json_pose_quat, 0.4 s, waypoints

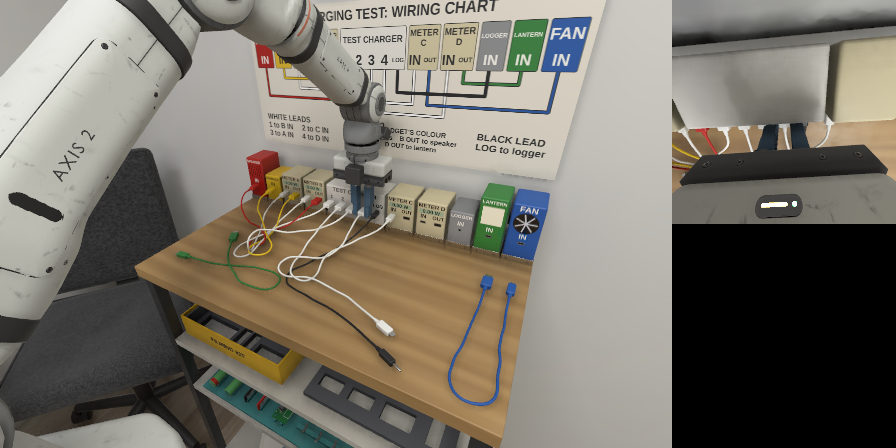R 531 -438 49, 3 0 -100, -67 -74 -2, 16. Base. Camera -108 -260 398, 85 -16 -50, -21 -98 -5
{"arm": {"position": [0.531, -0.438, 0.049], "rotation": [0.006, -0.933, 0.359, -0.012], "gripper": 0.016}, "base": [0.000, 0.000, 0.000]}

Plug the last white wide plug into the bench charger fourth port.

{"arm": {"position": [0.532, -0.439, 0.048], "rotation": [0.008, -0.934, 0.358, -0.009], "gripper": 0.000}}
